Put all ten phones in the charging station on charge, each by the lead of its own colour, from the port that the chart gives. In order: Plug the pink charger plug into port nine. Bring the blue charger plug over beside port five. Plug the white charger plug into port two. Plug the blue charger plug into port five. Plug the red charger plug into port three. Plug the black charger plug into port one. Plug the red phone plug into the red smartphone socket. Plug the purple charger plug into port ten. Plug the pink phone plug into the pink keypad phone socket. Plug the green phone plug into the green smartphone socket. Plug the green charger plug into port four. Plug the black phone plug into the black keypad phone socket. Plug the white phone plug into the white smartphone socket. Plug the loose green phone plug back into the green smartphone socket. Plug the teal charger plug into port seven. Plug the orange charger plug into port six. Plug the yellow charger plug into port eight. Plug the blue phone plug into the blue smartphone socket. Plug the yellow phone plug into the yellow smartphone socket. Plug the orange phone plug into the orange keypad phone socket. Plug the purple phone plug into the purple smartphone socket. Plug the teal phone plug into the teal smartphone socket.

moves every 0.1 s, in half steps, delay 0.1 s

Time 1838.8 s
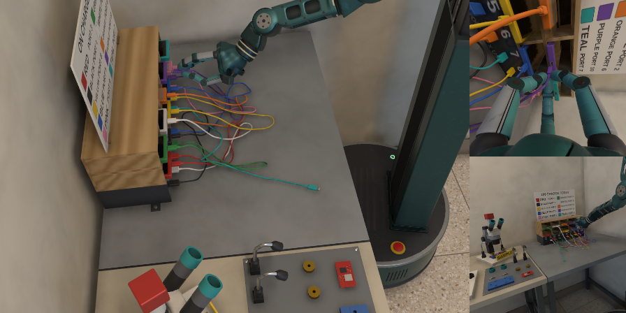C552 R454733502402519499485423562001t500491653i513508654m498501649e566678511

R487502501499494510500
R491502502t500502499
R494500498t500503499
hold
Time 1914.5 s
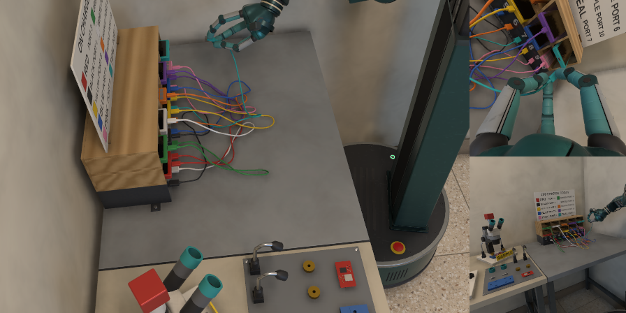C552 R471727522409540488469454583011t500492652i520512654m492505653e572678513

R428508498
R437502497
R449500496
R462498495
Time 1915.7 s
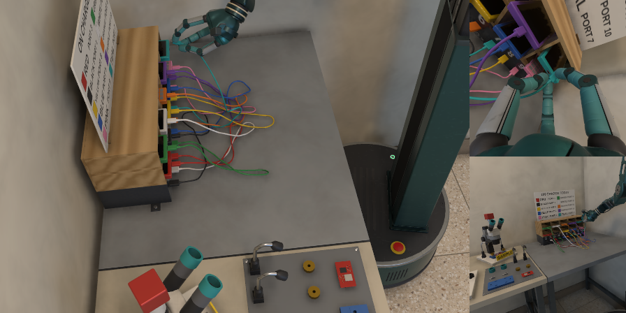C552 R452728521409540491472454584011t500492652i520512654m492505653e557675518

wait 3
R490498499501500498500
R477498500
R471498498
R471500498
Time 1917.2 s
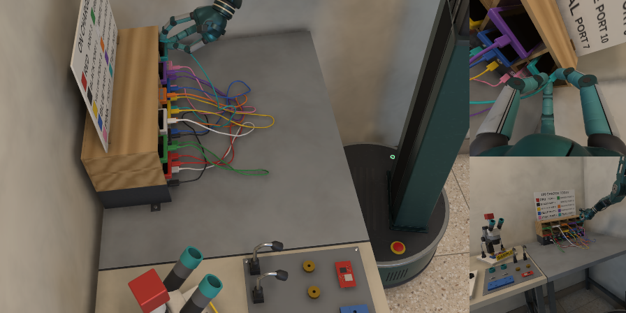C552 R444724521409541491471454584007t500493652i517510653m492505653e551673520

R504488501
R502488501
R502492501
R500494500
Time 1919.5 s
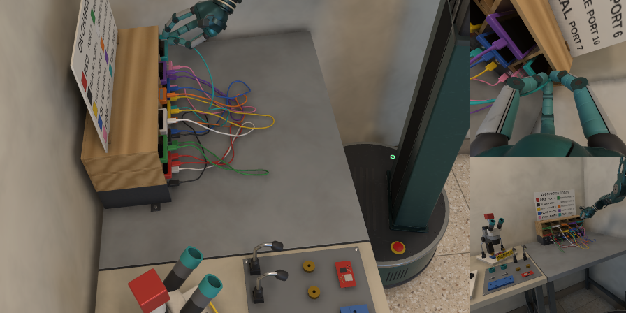C552 R445721521409541491471454584004t500491652i511506655m491505654e553674519

hold
hold
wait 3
R500500508
R499500518
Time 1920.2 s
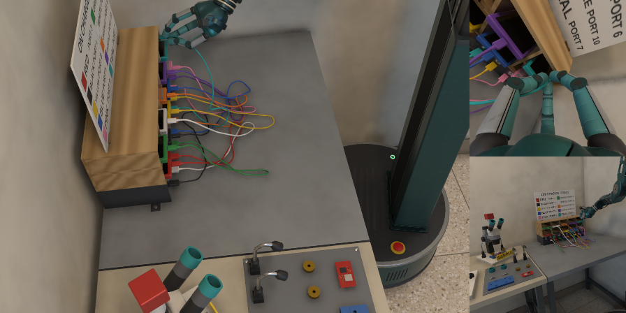C552 R445721522409541491471454584004t500491652i511506655m491505654e552674519

R497500526
R497500526
R496500520
R499502512
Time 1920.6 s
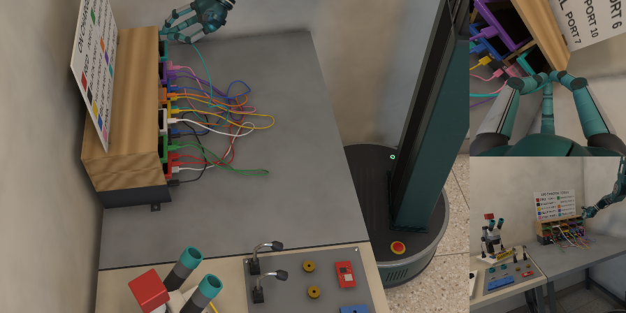C552 R444721526409541491471454584004t500491652i511506655m491505654e551673522

R500500508
R502500509
R502498509
R500500508
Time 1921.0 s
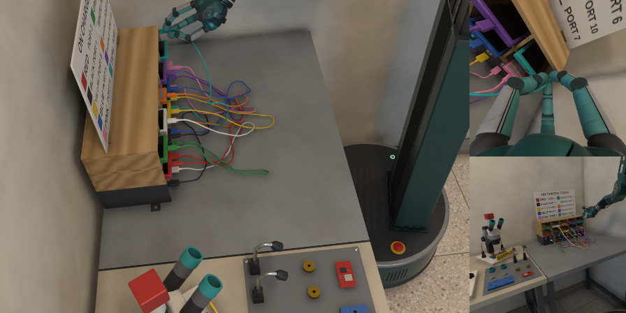C552 R444721528409541491471454584004t500491652i511506655m491505654e550673522

R500500508
R500500506
R500500506
R500500506
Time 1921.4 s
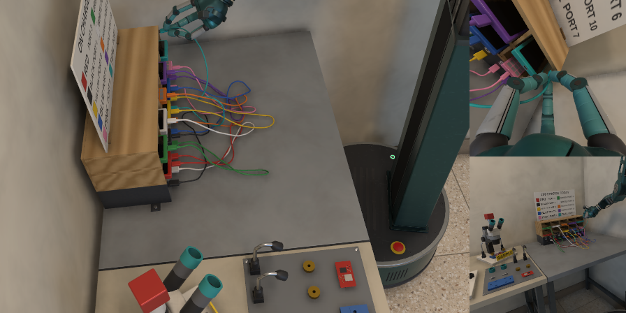C552 R444721530409541491471454584004t500491652i511506655m491505654e550672523

hold
hold
hold
hold
hold
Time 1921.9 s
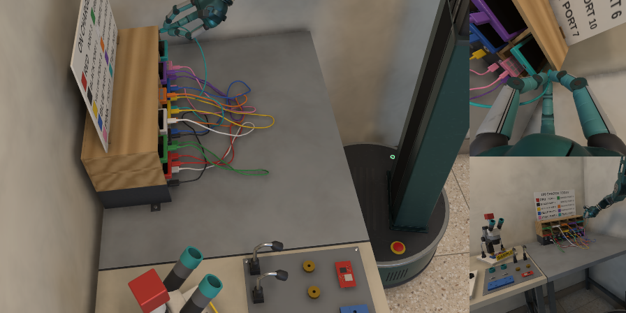C552 R444721530409541491471454584004t500491652i510506655m491505654e550672523

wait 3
R502500499
R507502496
R517504492495502503500
R524506488490504507500
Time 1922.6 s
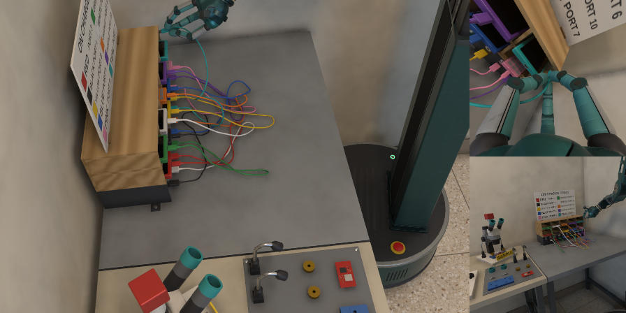C552 R446722529409540491472455585004t500491652i510506655m491505654e552673522

R530510481482506512500
R532514476475508516500
R528520475470508517500
R521522477472508517500
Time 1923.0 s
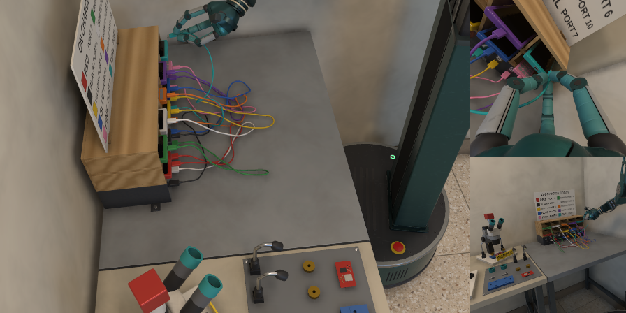C552 R452724525405530490480468593004t500491652i510506655m491505654e558675520

R513514483482506512500
R507508490490504507500
R502502494
hold
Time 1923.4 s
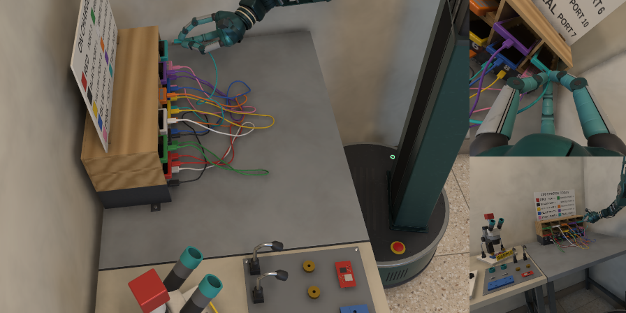C552 R454726522403522491486476596004t500491652i510506655m491505654e559676520

hold
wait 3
R499500498
R499500498498500499500
hold
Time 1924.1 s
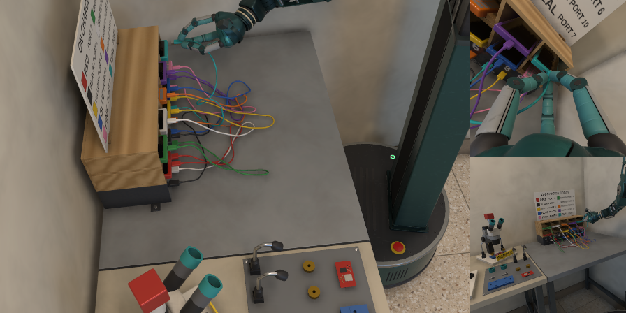C552 R454726522403523491485476596004t500491652i510506655m491505654e558676520

hold
hold
R500508500e502510499
R500524500e502526499
R500534500e502534499
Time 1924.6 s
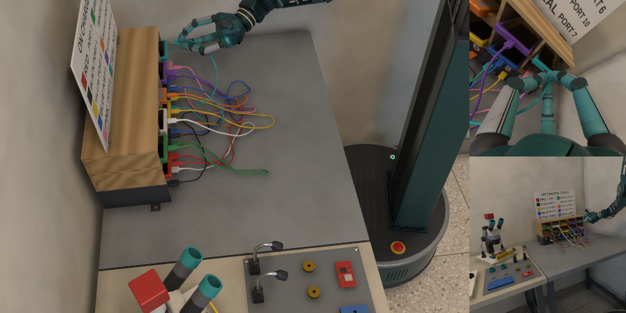C552 R454729522403523491485477596004t500491652i510506655m491505654e558678520

R500528500e502530499
hold
hold
hold
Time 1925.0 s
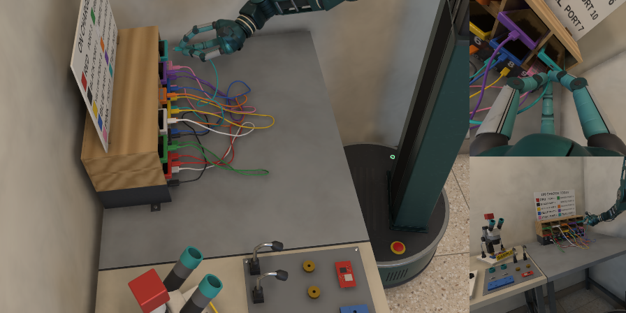C552 R454732522403523491485477596004t500491652i510506655m491505654e559682519

hold
R500502500
hold
hold
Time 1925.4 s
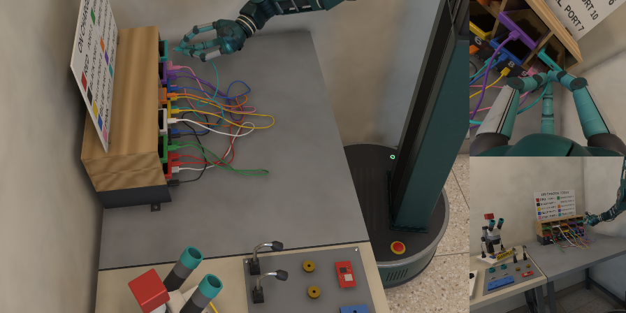C552 R454732522403523491485477596004t500491652i510506655m491505654e559682519

hold
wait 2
R494500500501492504500
R489500501500486506500
R489500501499490504500
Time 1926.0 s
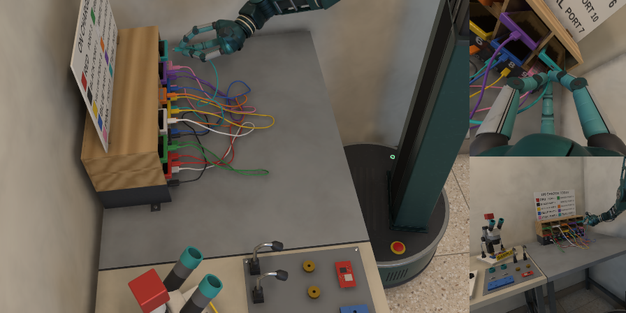C552 R453732522403520486481476595004t500491652i510506655m491505654e555680522

R492500500
R494500498
R496498499
hold
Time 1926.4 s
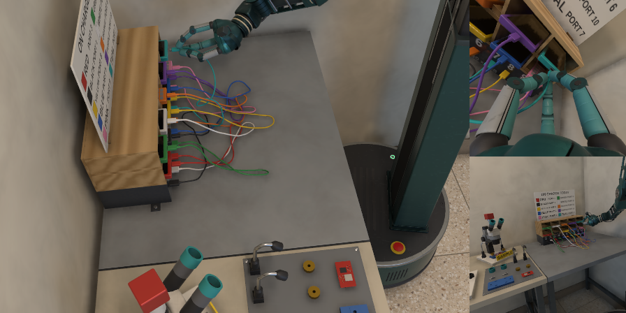C552 R451732521403520484480476595004t500491652i510506655m491505654e553680523

hold
hold
hold
hold
hold
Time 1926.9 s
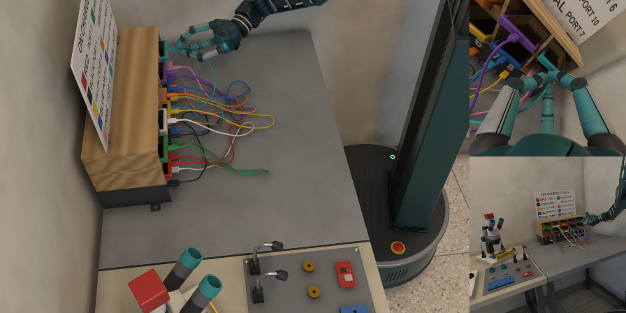C552 R451732521403520484480476595004t500491652i510506655m491505654e553680523

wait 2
R498500501
R496500501
R494500500
hold
R496500499
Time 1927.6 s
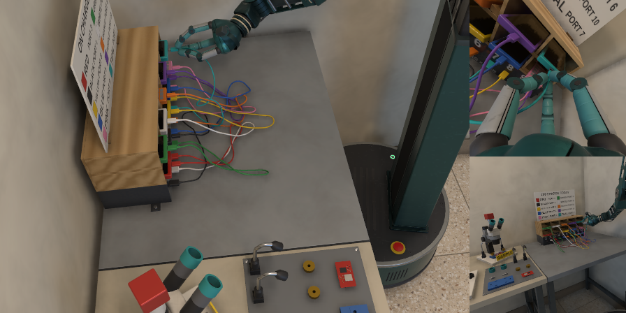C552 R450732522403520484480476595004t500491652i510506655m491505654e552679523

hold
hold
R498498499
R496498499
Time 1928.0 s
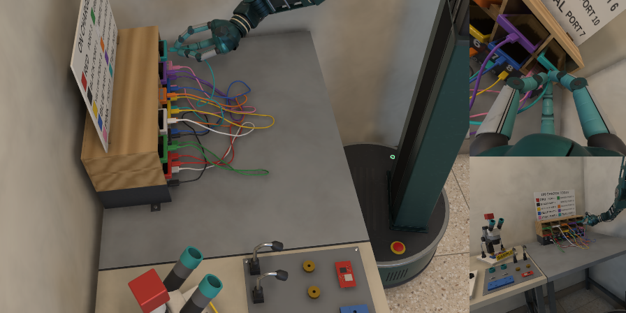C552 R450732521403520484480476595004t500491652i510506655m491505654e551679523

R496500499
hold
R496500499
hold
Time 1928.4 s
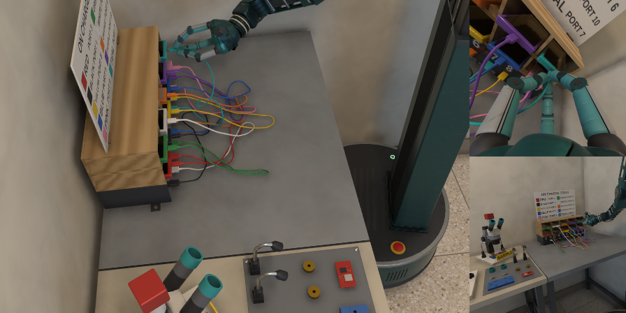C552 R450732521403520484480476595004t500491652i510506655m491505654e551679523

hold
hold
hold
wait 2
R498500501
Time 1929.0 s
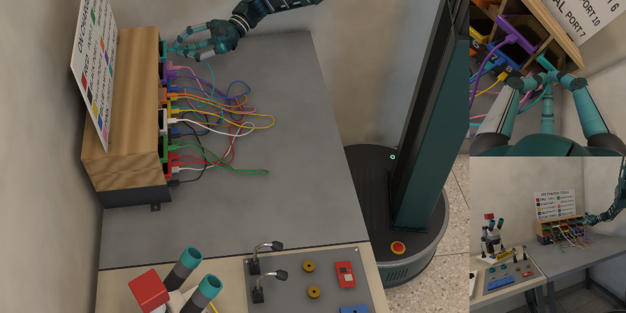C552 R449732521403520484480476595004t500491652i510506655m491505654e550679523

hold
R498500499
R501500498
R502500499
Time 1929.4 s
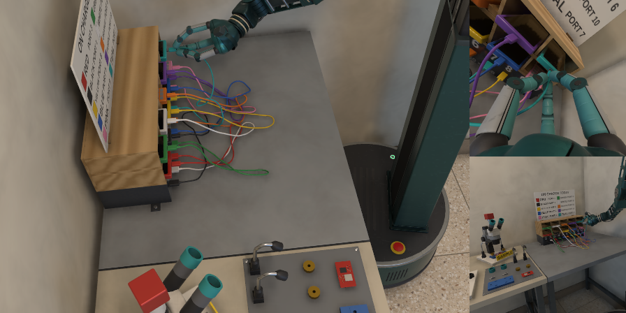C552 R450732521403520484480476595004t500491652i510506655m491505654e551679523

R502500499
hold
hold
R500500500
